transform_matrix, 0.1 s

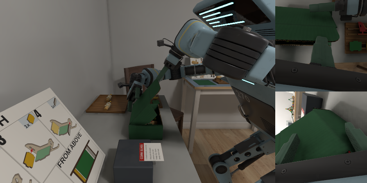R 646 -54 97, 1 94 -34, 42 -31 -85, 90. L 519 -50 233, 52 -10 -85, -18 -98 1, 0. Base. Camera 592 618 396, 4 -94 -33, -100 -4 -2
right matrix: 0.906 0.424 0.006 0.646 0.141 -0.313 0.939 -0.054 0.400 -0.850 -0.343 0.097; gripper: 0.090
left matrix: 0.834 -0.176 0.523 0.519 -0.145 -0.984 -0.100 -0.050 0.533 0.008 -0.846 0.233; gripper: 0.000
base: 0.000 0.000 0.000

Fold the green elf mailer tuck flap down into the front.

right matrix: 0.907 0.422 0.006 0.644 0.139 -0.313 0.940 -0.052 0.398 -0.851 -0.342 0.096
left matrix: 0.829 -0.176 0.530 0.524 -0.145 -0.984 -0.101 -0.049 0.540 0.007 -0.842 0.224
